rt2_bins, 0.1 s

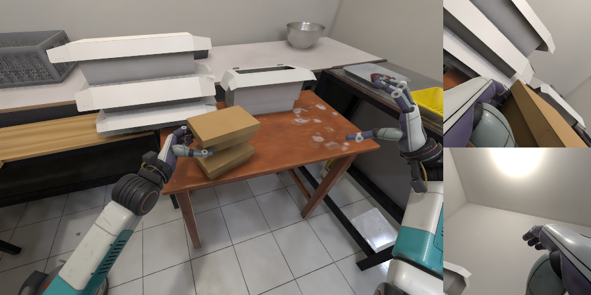R 416 -452 231, 83 55 -10, 14 -2 99, 93, tips 14 -25 115, 21 118 110, 4 119 114, -12 120 110, -29 114 88. L 552 -87 127, 16 -98 -9, -99 -16 0, 93, tips 15 11 121, 21 -107 117, 4 -98 123, -12 -97 119, -28 -95 102. Camera 169 -25 475, 67 -22 -71, -30 -95 0

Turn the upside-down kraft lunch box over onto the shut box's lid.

0 128 128 128 128 128 128 0 128 128 128 128 128 128 128 128 128 128 128 128 128 128 128 129 129 127 128 125 129 26 128 128 128 128 128 128 128 128 128 128 128 128 128 128 128
